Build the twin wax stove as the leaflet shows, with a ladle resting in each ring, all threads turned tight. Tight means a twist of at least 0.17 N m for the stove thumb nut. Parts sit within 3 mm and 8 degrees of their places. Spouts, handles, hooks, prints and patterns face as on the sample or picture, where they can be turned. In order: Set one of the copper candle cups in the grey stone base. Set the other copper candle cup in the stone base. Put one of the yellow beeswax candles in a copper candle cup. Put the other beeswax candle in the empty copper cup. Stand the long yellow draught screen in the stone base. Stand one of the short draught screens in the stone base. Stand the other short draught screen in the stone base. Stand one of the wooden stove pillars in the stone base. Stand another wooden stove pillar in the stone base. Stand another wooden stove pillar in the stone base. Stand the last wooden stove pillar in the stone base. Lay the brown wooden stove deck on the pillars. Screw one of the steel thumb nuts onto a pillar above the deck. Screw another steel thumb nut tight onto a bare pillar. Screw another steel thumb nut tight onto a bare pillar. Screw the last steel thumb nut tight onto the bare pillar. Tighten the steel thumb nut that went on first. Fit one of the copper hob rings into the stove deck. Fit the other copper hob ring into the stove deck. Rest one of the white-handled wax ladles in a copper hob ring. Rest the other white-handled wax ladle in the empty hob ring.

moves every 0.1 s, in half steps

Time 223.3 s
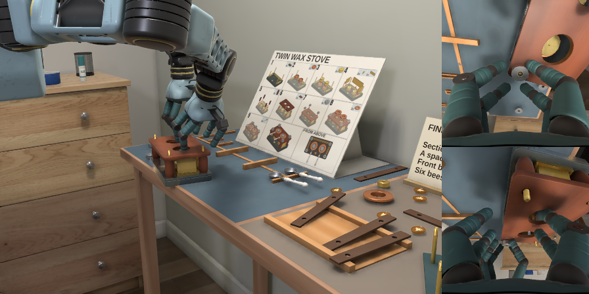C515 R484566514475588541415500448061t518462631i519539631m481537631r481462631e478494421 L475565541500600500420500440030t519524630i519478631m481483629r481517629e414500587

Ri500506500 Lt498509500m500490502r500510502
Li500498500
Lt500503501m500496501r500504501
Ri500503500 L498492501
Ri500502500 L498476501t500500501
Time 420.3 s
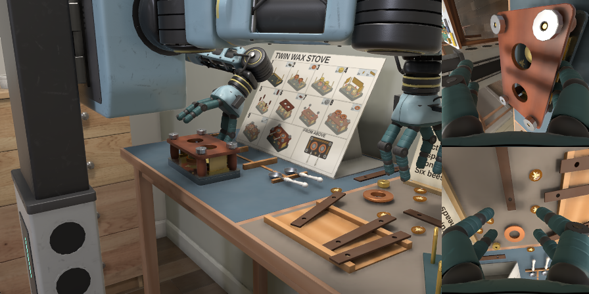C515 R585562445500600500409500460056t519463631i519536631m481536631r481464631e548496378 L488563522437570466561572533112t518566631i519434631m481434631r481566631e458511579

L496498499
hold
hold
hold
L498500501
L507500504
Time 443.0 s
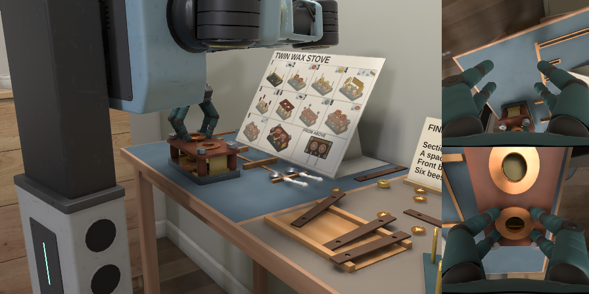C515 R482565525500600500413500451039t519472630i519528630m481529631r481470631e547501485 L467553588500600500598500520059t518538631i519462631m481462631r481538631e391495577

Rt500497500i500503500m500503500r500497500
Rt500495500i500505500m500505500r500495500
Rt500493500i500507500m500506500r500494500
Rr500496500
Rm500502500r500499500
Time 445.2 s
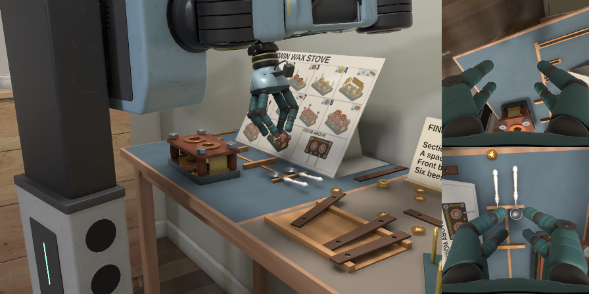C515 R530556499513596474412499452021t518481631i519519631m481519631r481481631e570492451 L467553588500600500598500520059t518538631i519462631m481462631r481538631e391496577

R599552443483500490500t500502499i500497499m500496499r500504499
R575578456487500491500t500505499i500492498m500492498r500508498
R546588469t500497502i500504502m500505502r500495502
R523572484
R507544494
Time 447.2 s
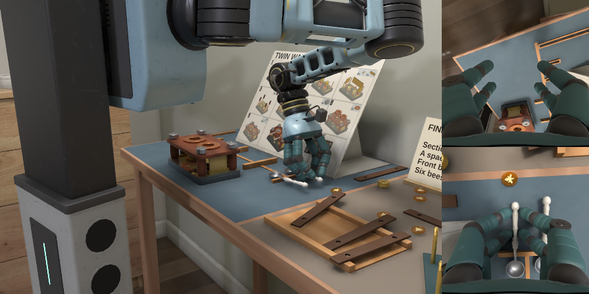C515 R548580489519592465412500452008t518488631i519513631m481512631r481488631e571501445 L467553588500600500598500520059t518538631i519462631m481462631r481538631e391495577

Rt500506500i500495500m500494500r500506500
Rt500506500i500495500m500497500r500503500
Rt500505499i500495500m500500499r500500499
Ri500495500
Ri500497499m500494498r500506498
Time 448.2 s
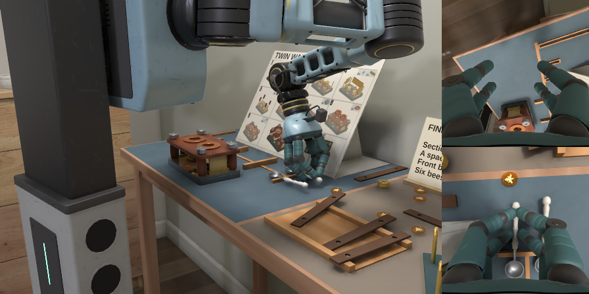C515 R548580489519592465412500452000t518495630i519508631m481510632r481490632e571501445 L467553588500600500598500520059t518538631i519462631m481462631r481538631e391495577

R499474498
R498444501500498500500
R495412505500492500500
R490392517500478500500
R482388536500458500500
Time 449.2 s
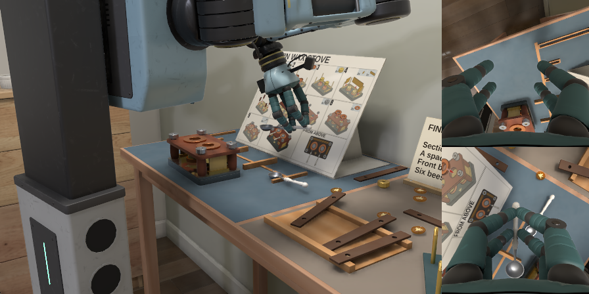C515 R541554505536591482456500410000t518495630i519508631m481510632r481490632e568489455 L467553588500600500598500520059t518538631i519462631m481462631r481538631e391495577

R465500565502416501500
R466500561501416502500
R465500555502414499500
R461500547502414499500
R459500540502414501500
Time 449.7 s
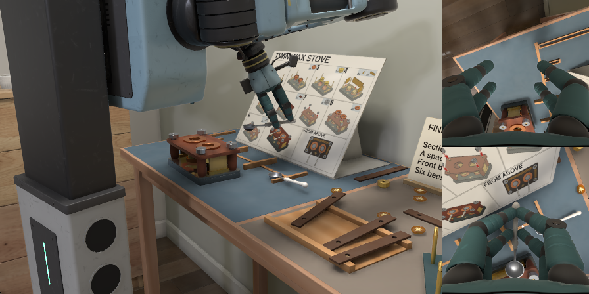C515 R534555518540591506515500401000t518495630i519508631m481510632r481490632e565487462 L467553588500600500598500520059t518538631i519462631m481462631r481538631e391495577

R456500530502416501500
R456500522502416501500
R455500516502416501500
R453500508501416502500e506490484
R449500503500416500500e509490481
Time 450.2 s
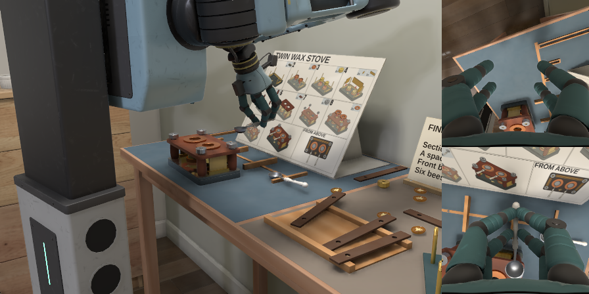C515 R524555523529592528569500428000t518495630i519508631m481510632r481490632e565486461 L467553588500600500598500520059t518538631i519462631m481462631r481538631e391495577

R447500495500416500500e509490479
R446500491501416502500e512496474
R445500487501416502500e512496474
R447500487501416502500e510496475
R447500487501416502500e507496480
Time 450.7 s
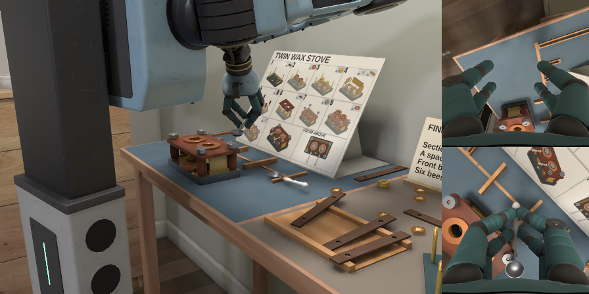C515 R512555522508592539598500480000t518495630i519508631m481510632r481490632e567484457 L467553588500600500598500520059t518538631i519462631m481462631r481538631e391495577

R446500489501416502500
R446500489501416502500
R446500489501414502500
R446500489501414502500
R446500489501414502500
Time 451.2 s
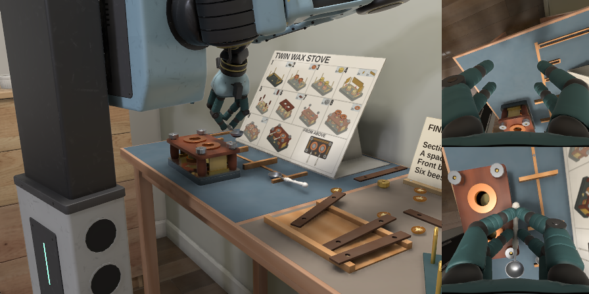C515 R500555520483592536591501541000t518495630i519508631m481510632r481490632e568484455 L467553588500600500598500520059t518538631i519462631m481462631r481538631e391495577

R444500490501416502500
R444500490501416502500
R442500492501416502500
R442500492501414502500
R442500492500414500500
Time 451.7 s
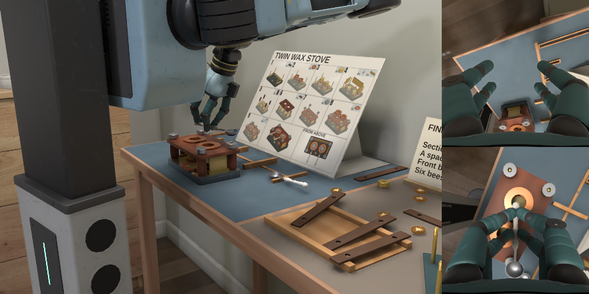C515 R488555519465592520552502586000t518495630i519508631m481510632r481490632e566485461 L467553588500600500598500520059t518538631i519462631m481462631r481538631e391495577

R442500492500414500500
R442500492501416502500
R442500492501416502500e462524560
R442500492501416502500e455522564
R440498493501416502500
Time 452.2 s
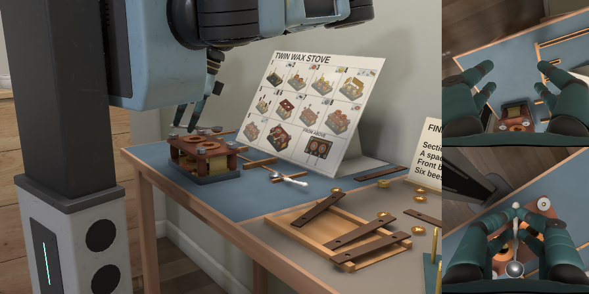C515 R477556517460591498499502600000t518495630i519508631m481510632r481490632e559490473 L467553588500600500598500520059t518538631i519462631m481462631r481538631e391495577

R440500493501416502500
R445500494501424502500
R457500493502440499500
R471500493502460499500
hold
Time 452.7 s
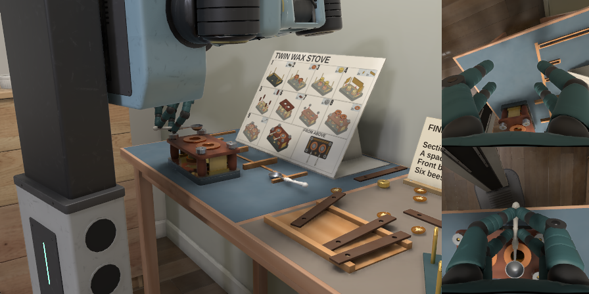C515 R466556516466591478450502587000t518495630i519508631m481510632r481490632e548494484 L467553588500600500598500520059t518538631i519462631m481462631r481538631e391494577

R495498497
R499498498
hold
R499500498500500500500
hold
hold
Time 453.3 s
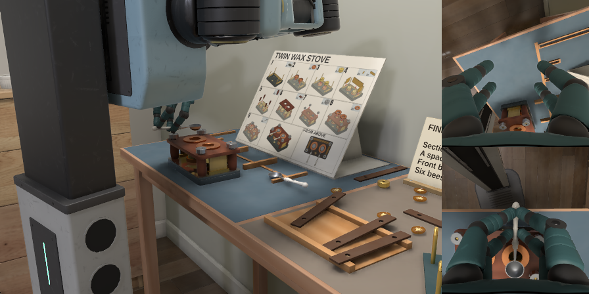C515 R466556516466591478448502586000t518495630i519508631m481510632r481490632e547494485 L467553588500600500598500520059t518538631i519462631m481462631r481538631e391494577

R499510496
R497520497499500498500
R497532497
R497536497
R499534496
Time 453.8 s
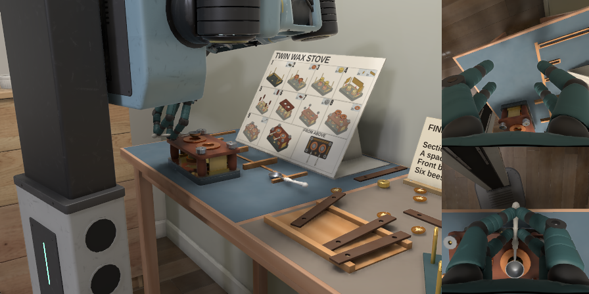C515 R466561516467591477448503586000t518495630i519508631m481510632r481490632e546496485 L467553588500600500598500520059t518538631i519462631m481462631r481538631e391494577

R499524498
R501514498t500499500i500499499m500496498r500504498
R499506498t500493500i500505500m500502499r500498499
Rt500489501i500508501m500506500r500494500
Ri500508501m500506500r500494500
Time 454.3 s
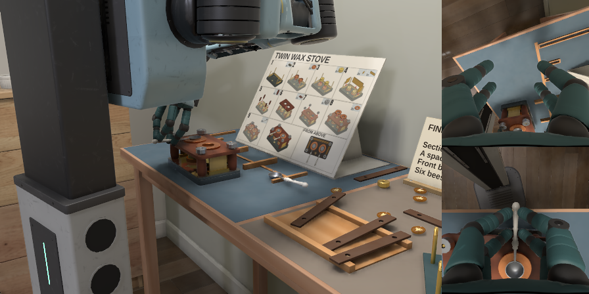C515 R466564516467591477448503586009t518487631i519512631m481513631r481487631e545498486 L467553588500600500598500520059t518538631i519462631m481462631r481538631e391494577

Rm500506500r500495500
Ri500503500m500503500
Rm500501500r500499500
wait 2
R501482498500502500500
R503464497500506500500t500499500i500501500m500501500r500499500
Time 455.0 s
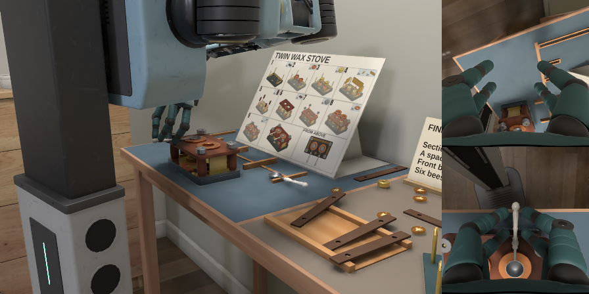C515 R466563516466591477449503586016t518484631i519516631m481517631r481483631e546498486 L467553588500600500598500520059t518538631i519462631m481462631r481538631e391494577

R515450496500524500500
R532450496500544500500
R547466496500566500500e560464445
R557484496500578500500e562464436
R559498495500584500500
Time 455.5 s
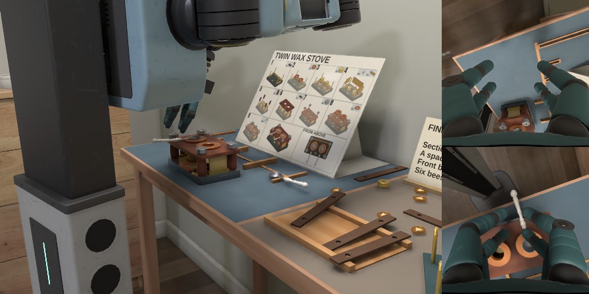C515 R472555516461592489479502598018t518483632i519517631m481518631r481482631e554491478 L467553588500600500598500520059t518538631i519462631m481462631r481538631e391495577

R559502497500586500500
R557504496500586500500
R557506496500586500500
R557506496500586500500
R557506496500586500500
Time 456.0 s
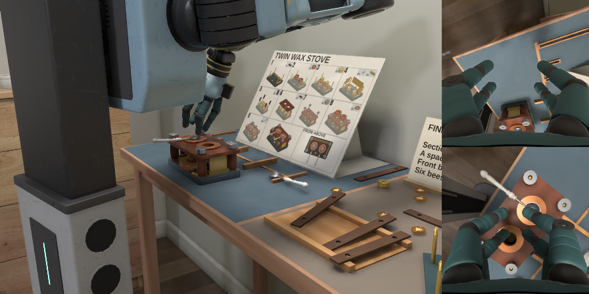C515 R486556517463592517545502589018t518483632i519517631m481518631r481482631e564486464 L467553588500600500598500520059t518538631i519462631m481462631r481538631e391495577

R557506496500588500500
R555506496500588500500
R555506498500588500500
R553504498499588498500
R555504498499588498500
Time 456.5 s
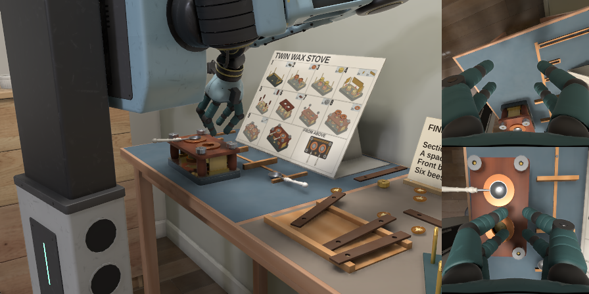C515 R498558517480592535589502545018t518483632i519517631m481518631r481482631e567484456 L467553588500600500598500520059t518538631i519462631m481462631r481538631e391495577

R553506498501588498500
R554506500501588498500
R554506500502588499500e496512509
R554506500500588500500e495510514
R554506500500586500500
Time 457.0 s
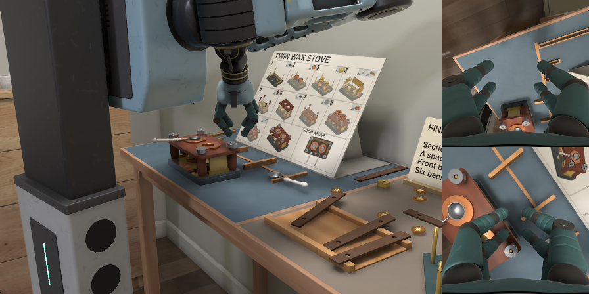C515 R509559518505592540599502484018t518483632i519517631m481518631r481482631e568486455 L467553588500600500598500520059t518538631i519462631m481462631r481538631e391495577

R554506500499586498500
R554506500499588498500
R551504499499588498500
R550504493499588498500
R546506486499586498500
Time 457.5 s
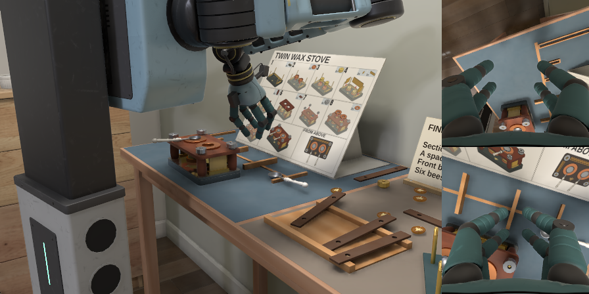C515 R520560518526592530575501433018t518483632i519517631m481518631r481482631e567489459 L467553588500600500598500520059t518538631i519462631m481462631r481538631e391495577

R544506480499586498500e494512516
R540506471499586498500e493512514
R538504465499588498500
R534506456500588500500
R531506451500588500500
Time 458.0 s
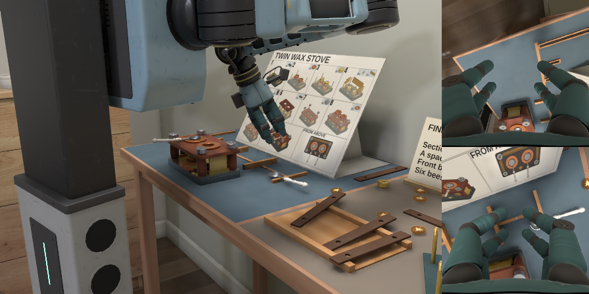C515 R529561512539592509521501402018t518483632i519517631m481518631r481482631e566493461 L467553588500600500598500520059t518538631i519462631m481462631r481538631e391495577

R528506441499586498500
R524506434499586498500e508514481
R523506428499586498500e512496474
R521506424498588501500e516490465
R521504422498588501500
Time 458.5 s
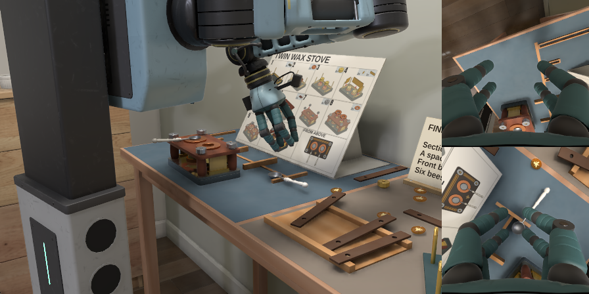C515 R534563498537591484460501408018t518483632i519517631m481518631r481482631e568494456 L467553588500600500598500520059t518538631i519462631m481462631r481538631e391495577

R520508420498586501500
R521518422500584500500
R519530429500576500500
R514542449498554501500
R506546469498530501500
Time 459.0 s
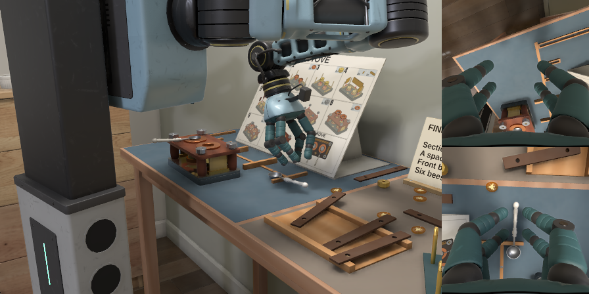C515 R538568482521592466415500447018t518483632i519517631m481518631r481482631e572497443 L467553588500600500598500520059t518538631i519462631m481462631r481538631e391495577

R503534487
R501518496500504500500
hold
hold
hold
R500516500502500499500
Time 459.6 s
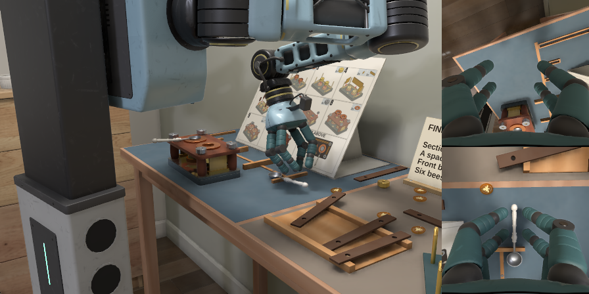C515 R538572481520591465414500449018t518483632i519517631m481518631r481482631e572500443 L467553588500600500598500520059t518538631i519462631m481462631r481538631e391495577

R500532500502502499500
R500542500
R500540500
R499528498502500499500
hold
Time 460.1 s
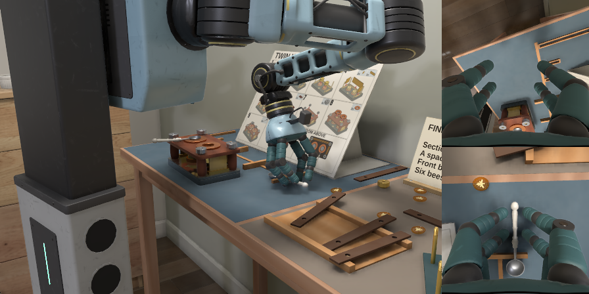C515 R538579482520592465413500450018t518483632i519517631m481518631r481482631e571503444 L467553588500600500598500520059t518538631i519462631m481462631r481538631e391495577

hold
Rt500506500i500495500m500494500r500506500
hold
Rt500506500i500495500
Rt500506500i500494500m500494500r500506500
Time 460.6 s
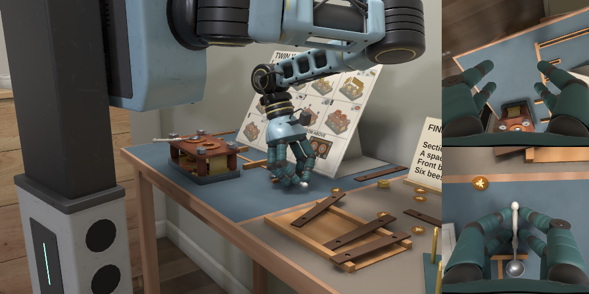C515 R538579482520592466413501450008t518489632i519513631m481512631r481487631e571503443 L467553588500600500598500520059t518538631i519462631m481462631r481538631e391495577

Rt500506500i500495500m500494500r500506500
Rt500506500i500495500m500494500r500506500
Ri500494499m500500499r500501499
Rt500502499i500497499m500495498r500505498
Rt500503498i500495498m500492497r500508497
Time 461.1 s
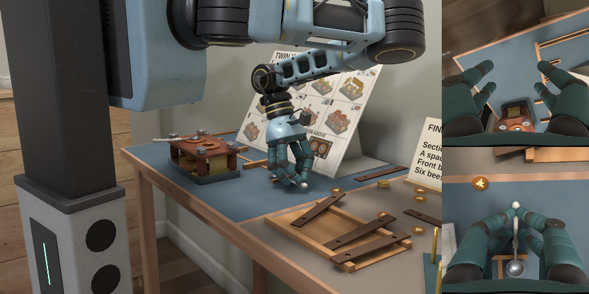C515 R538579482520592466413501450000t518494632i519508631m481511632r481489632e571503443 L467553588500600500598500520059t518538631i519462631m481462631r481538631e391495577

Rm500492497r500508497
Ri500496498
Rr500507497
hold
R499490498
R499474498
R501446502500498500500
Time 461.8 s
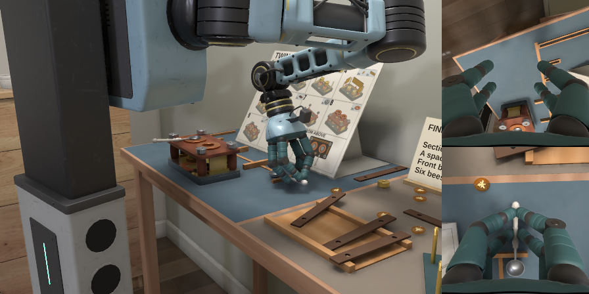C515 R538577482520592466413501450000t518495631i519507631m481510632r481490632e571503443 L467553588500600500598500520059t518538631i519462631m481462631r481538631e391495577

R498412507500492500500e505456497
R495392522500480500500e503442512
R491386544500462500500e496426534
R488406565500442500500e485426560 Le501504504
R484436583498428501500e476440574
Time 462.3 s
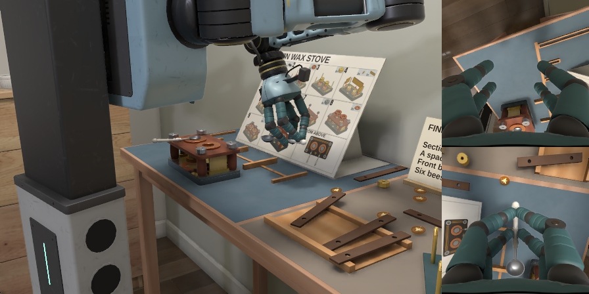C515 R538558488526592471424501435000t518495631i519507631m481510632r481490632e571491447 L467553588500600500598500520059t518538631i519462631m481462631r481538631e391494577

R483468591498420501500
R484486595500418500500
R486494595502416499500
R485500593502416499500
R483500585502416499500
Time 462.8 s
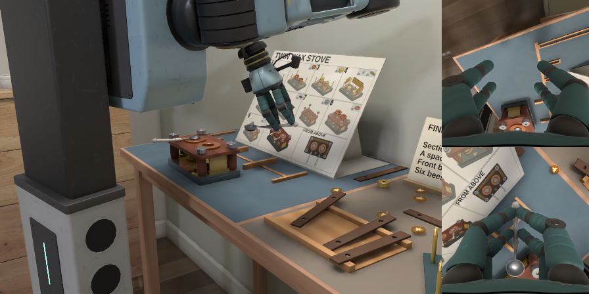C515 R535554509538592489473500404000t518495631i519507631m481510632r481490632e565486461 L467553588500600500598500520059t518538631i519462631m481462631r481538631e391495577

R481500577502416499500
R477500564502414499500
R474500550502414499500
R470502537502414501500
R467502525502416501500
